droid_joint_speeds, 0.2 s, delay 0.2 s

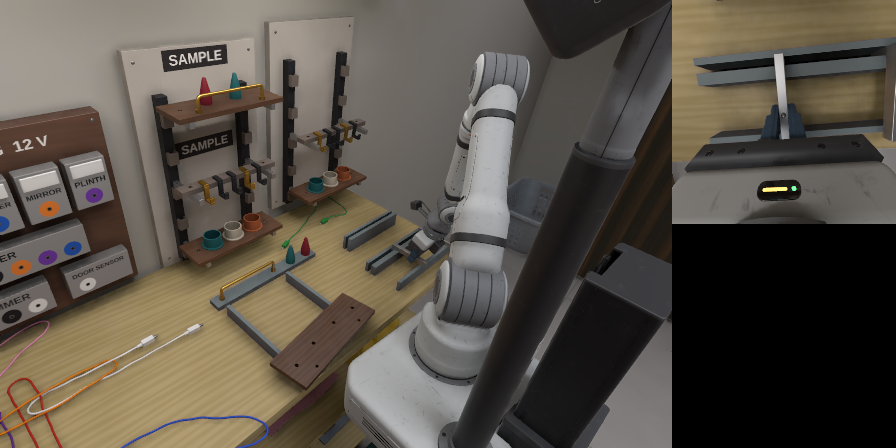R joints 52 33 134 86 16 -141, 365 -284 39, 34 2 -94, 7 -100 0, 11. Torso joints 537. Base. Camera -169 586 793, 59 -59 -55, -67 -74 8

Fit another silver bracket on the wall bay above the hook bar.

[-0.04, -0.33, -0.01, -1.00, 0.10, 1.09, 1.00, 0.000, 0.000, 0.000, 0.00]
